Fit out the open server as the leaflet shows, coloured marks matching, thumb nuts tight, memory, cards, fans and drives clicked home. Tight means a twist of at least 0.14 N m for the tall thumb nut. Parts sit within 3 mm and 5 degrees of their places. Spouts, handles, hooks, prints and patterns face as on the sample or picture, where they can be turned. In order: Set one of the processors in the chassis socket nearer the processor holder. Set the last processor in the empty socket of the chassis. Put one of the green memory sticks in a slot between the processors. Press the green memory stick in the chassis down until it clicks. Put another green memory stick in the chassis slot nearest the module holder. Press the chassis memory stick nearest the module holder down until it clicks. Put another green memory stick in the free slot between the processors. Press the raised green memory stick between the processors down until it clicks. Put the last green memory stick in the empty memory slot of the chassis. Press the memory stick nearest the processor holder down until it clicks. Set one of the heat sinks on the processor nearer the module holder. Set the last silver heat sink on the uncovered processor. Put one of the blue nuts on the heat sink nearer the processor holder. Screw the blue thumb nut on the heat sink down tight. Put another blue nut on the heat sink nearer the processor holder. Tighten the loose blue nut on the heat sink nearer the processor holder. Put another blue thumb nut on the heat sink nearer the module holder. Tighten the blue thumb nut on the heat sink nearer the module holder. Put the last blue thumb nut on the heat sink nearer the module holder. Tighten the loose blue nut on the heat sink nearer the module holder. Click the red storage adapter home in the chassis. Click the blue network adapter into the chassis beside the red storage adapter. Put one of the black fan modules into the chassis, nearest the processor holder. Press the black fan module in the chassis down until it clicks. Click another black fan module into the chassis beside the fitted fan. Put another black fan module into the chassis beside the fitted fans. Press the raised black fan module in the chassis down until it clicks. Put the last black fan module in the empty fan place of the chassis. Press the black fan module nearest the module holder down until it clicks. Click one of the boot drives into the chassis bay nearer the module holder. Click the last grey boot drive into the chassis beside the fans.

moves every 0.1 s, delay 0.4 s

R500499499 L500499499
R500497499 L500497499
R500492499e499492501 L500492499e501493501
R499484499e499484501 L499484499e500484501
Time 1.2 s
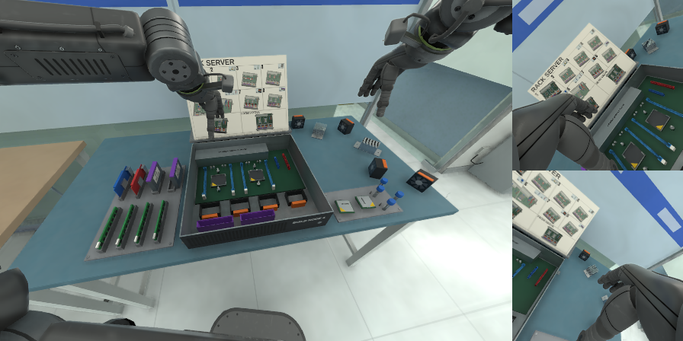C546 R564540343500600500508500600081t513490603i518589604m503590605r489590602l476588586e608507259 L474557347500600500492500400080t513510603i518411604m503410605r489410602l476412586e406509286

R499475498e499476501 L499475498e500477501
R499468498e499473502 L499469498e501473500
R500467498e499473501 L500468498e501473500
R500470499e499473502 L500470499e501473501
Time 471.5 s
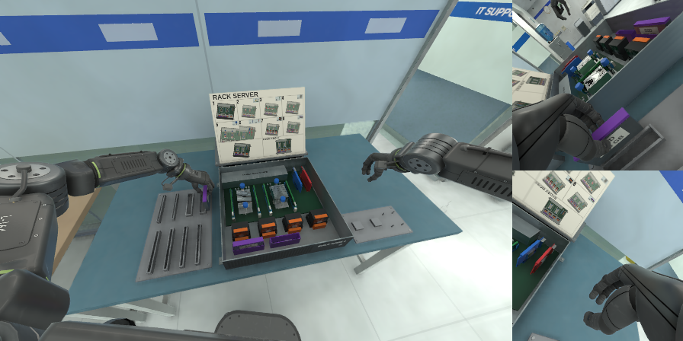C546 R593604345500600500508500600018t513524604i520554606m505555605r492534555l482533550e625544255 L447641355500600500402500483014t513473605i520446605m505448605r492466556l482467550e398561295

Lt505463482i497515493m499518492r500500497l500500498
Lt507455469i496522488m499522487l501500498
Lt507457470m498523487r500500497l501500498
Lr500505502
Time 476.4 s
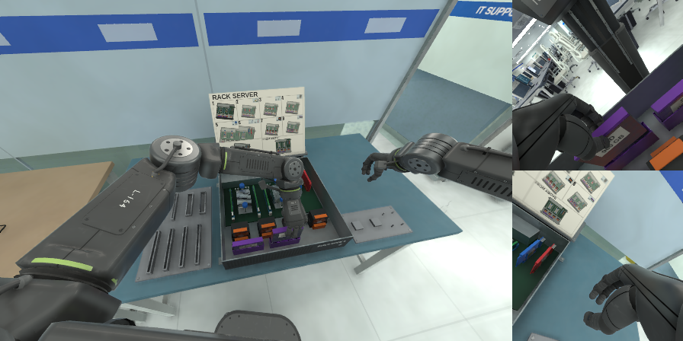C546 R593604345500600500508500600018t513524604i520554606m505555605r492534555l482533550e625544255 L525630311502600497481503598008t513470604i520449605m506449605r492472557l483467547e457561313

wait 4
L498499499
hold
hold
hold
L498501498
L498503498500501500500
L499505498
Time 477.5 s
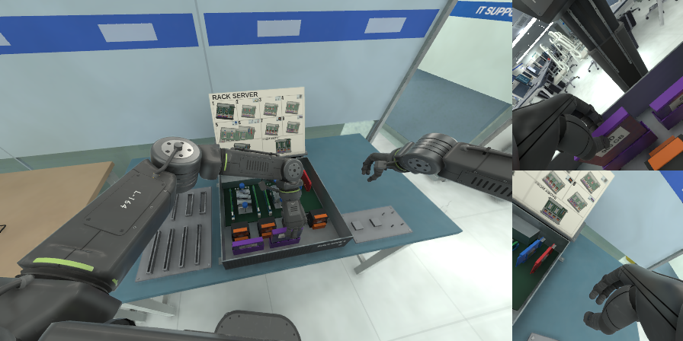C546 R593604345500600500508500600018t513524604i520554606m505555605r492534555l482533550e625544255 L525631311502600498481503598008t513470604i520449605m506449605r492472557l483467547e457562313

L499506499
L499509499
L499511499
L499512499
L499512499
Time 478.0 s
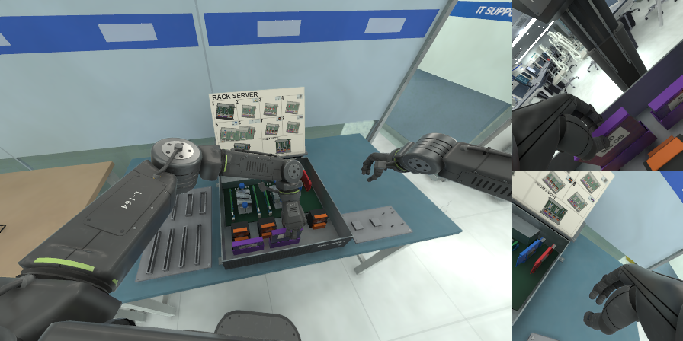C546 R593604345500600500508500600018t513524604i520554606m505555605r492534555l482533550e625544255 L525632311502600497482503598008t513470604i520449605m506449605r492472557l483467547e458563313

L499512499
L499512499
L499511499
L499510499
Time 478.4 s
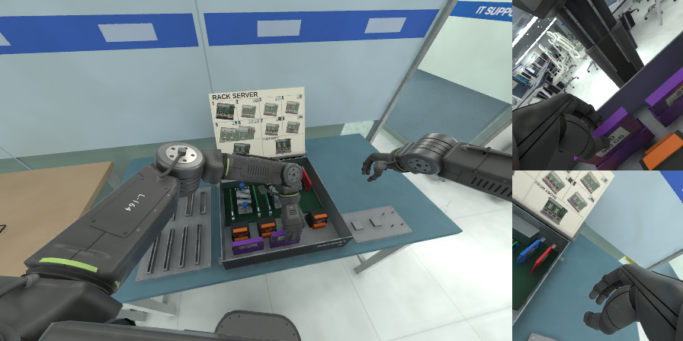C546 R593604345500600500508500600018t513524604i520554606m505555605r492534555l482533550e625544255 L525636311502600497482503598008t513470604i520449605m506449605r492472557l483467547e459565313

L499509499
L499508499e505503498
L499510499
L499511499
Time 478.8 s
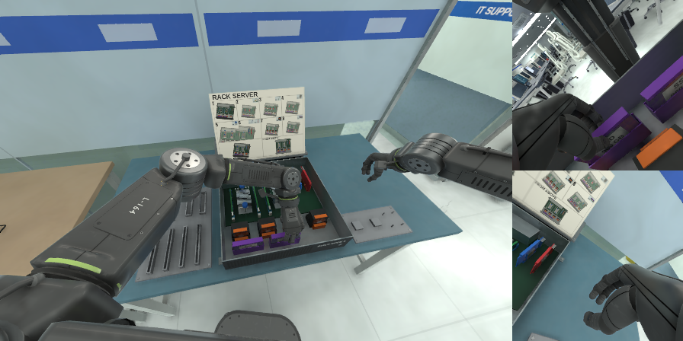C546 R593604345500600500508500600018t513524604i520554606m505555605r492534555l482533550e625544255 L525641311502600497482503598008t513470604i520449605m506449605r492472557l483467547e459568312

hold
hold
hold
L499504499t503476488i498512495m499512494
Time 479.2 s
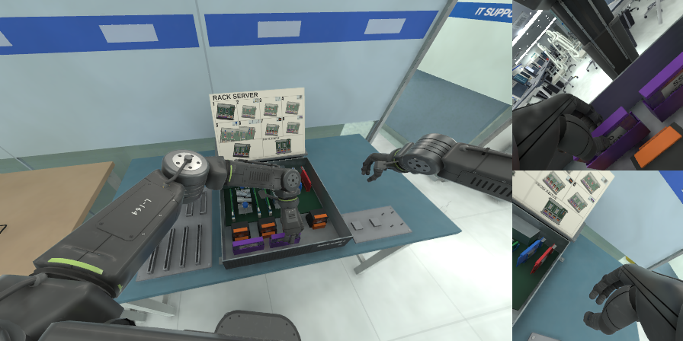C546 R593604345500600500508500600018t513524604i520554606m505555605r492534555l482533550e625544256 L526642311502600497482503598008t513470604i520449605m506449604r492472557l483467547e461569312

L499499499500500500500t500499500i500500501m500501500
L498498499t500501500i500499500m500499500
Lt500501500i500498500m499499500
L498499499t500501499i500498499m500499499
Lt500502500i500498500m500498500
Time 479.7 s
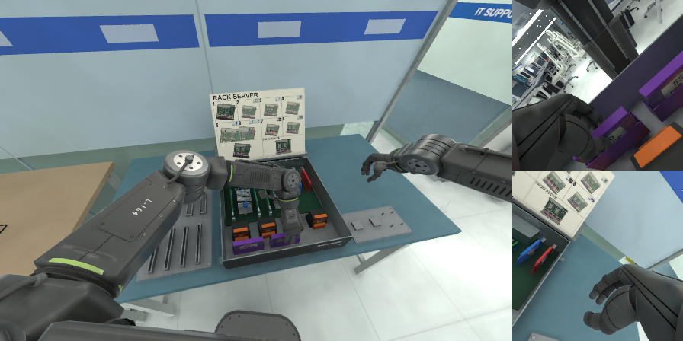C546 R593604345500600500508500600018t513524604i520554606m505555605r492534555l482533550e625544256 L526642311502600498482503598009t513471604i521450605m507449604r492472557l483467547e461569312

Lt500507500i500494500m500494500r500498500l500500501
L499497499t500506501m499494501r500497500l500500502
L499489499t500509500i499490500m499490500r500495499
L499478499t499511500i499489500m499489500r500497500l499500502
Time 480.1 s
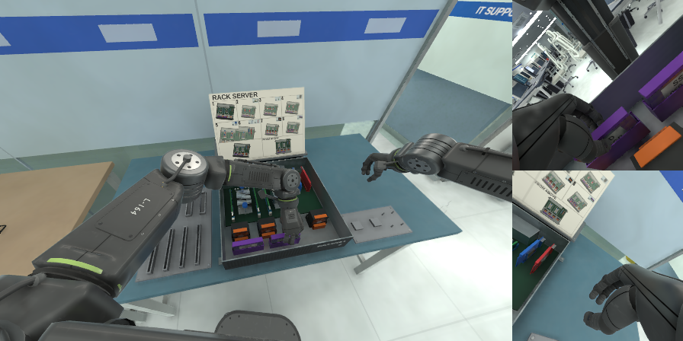C546 R593604345500600500508500600018t513524604i520554606m505555605r492534555l482533550e625544256 L525642311502600497482503598014t513473604i521446605m506447604r492472557l483467547e460569312

L499466499i499493500m500493500r500498499e495478505
L499457499t500505500r500499500
L499453499
L499453499
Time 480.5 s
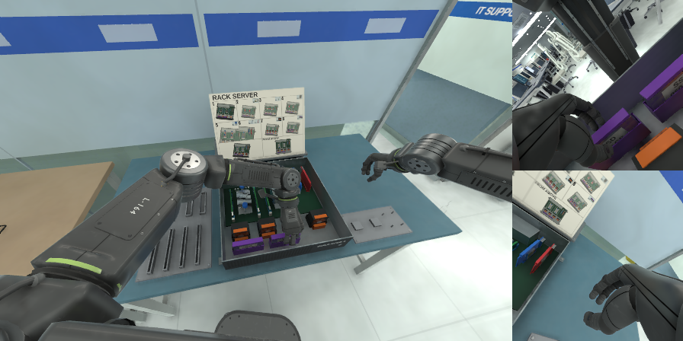C546 R593604345500600500508500600018t513524604i520554606m505555605r492534555l482533550e625544255 L525640311502600497482503598031t513482604i520438605m506438605r492468556l483467549e459568312

L498458499e494478502
L498464499e495481501
L499471499e498484501
L499478499e500488500
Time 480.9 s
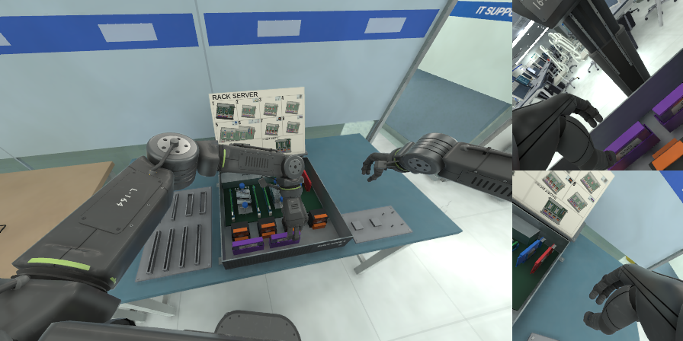C546 R593604345500600500508500600018t513524604i520554606m505555605r492534555l482533550e625544255 L525625311503600498482503598043t513488604i520433605m506433605r492467556l482467550e457560314

L499486499
hold
hold
hold
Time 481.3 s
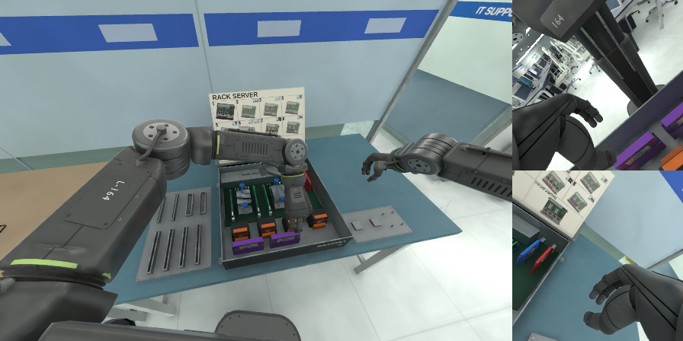C546 R593604345500600500508500600018t513524604i520554606m505555605r492534555l482533550e625544255 L525614311503600498482503598043t513489604i519433605m506433605r492467556l482467550e455553314

hold
hold
hold
hold
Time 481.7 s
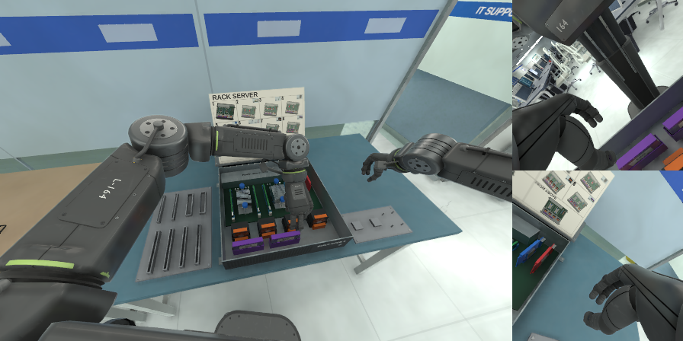C546 R593604345500600500508500600018t513524604i520554606m505555605r492534555l482533550e625544255 L525611311502600497482503598043t513489604i519433605m506433605r492467556l482467550e454550314

hold
hold
hold
hold
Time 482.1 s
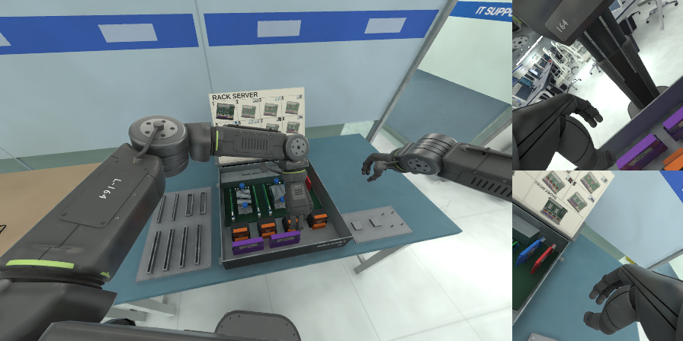C546 R593604345500600500508500600018t513524604i520554606m505555605r492534555l482533550e625544255 L525611311502600497482503598043t513489604i519433605m506433605r492467556l482467550e454550314

hold
hold
hold
hold
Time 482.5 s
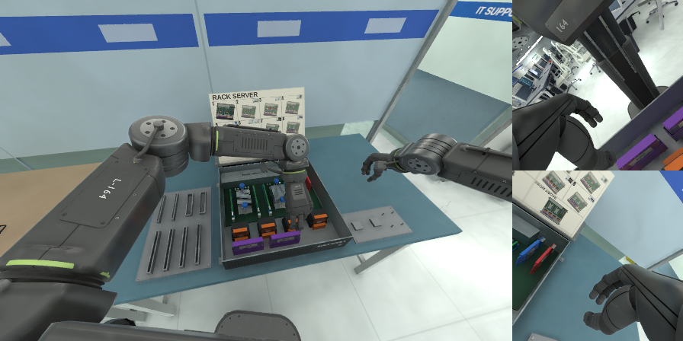C546 R593604345500600500508500600018t513524604i520554606m505555605r492534555l482533550e625544255 L525611311502600497482503598043t513489604i519433605m506433605r492467556l482467550e454550314

done
